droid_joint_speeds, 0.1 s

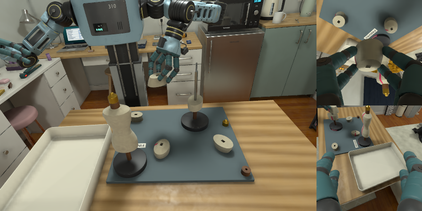R joints 25 48 9 108 -83 88 -134, 496 -256 1158, 40 75 -52, 91 -39 13, 112, tips 19 -66 131, 19 66 131, -19 66 131, -19 -66 131. L joints 49 74 -44 120 90 -70 -102, 472 229 1047, 31 -40 -86, 80 61 1, 38, tips 19 28 131, 19 -27 131, -19 -28 131, -19 23 130. Torso joints 737. Base. Camera 1058 239 1322, -82 -4 -56, 1 100 -9

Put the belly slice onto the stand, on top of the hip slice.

[0.00, 0.00, 0.00, 0.00, 0.00, 0.00, 0.00, 0.00, 0.000, 0.000, 0.000, 0.000, 0.000, 0.000, 0.000, 0.000, 0.000, 0.000, 0.000, 0.000, 0.14, 0.55, 0.29, 0.18, 0.23, -0.10, 0.61, 0.79, 0.000, 0.000, 0.000, 0.000, 0.000, 0.000, 0.000, 0.000, 0.000, 0.000, 0.000, 0.000, 0.000, 0.000, 0.000, 0.00]
